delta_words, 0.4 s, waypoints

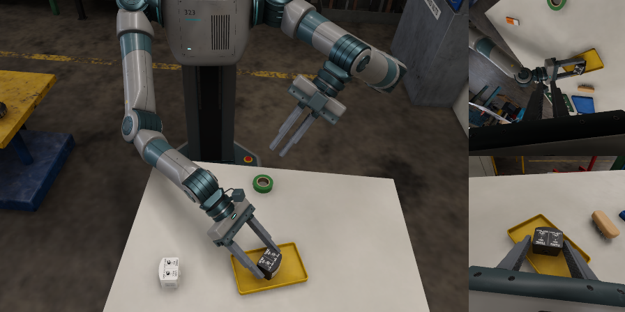R 106 858 470, 66 61 -44, -56 0 -83, 72. L 122 607 629, -54 76 -36, 83 43 -35, 16. Camera 888, 2 71 70, 100 -3 0

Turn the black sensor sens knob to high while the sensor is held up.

R left 30 up 80 away 20 tipaway 0 L left 1 tipaway 0
